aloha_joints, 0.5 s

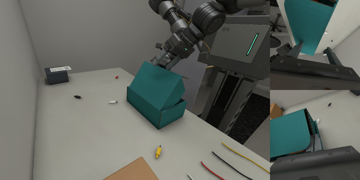R joints 114 8 -130 131 -75 -52 36, 553 -148 930, 81 5 -59, 4 -100 -2, 2. L joints 112 13 -102 99 -50 2 91, 569 -45 1018, 30 -48 -82, 95 6 31, 80. Torso joints 660. Base. Camera 929 330 1159, -47 -75 -47, -86 50 6
[1.947, 0.231, -1.772, 1.735, -0.875, 0.027, 1.580, 0.72, 1.983, 0.140, -2.269, 2.291, -1.302, -0.916, 0.624, 0.02, 0.660, 0.000, 0.000, 0.000]

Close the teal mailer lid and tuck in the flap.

[1.982, 0.241, -1.748, 1.726, -0.906, 0.075, 1.577, 0.73, 1.986, 0.147, -2.258, 2.284, -1.293, -0.893, 0.598, 0.00, 0.660, 0.000, 0.000, 0.000]
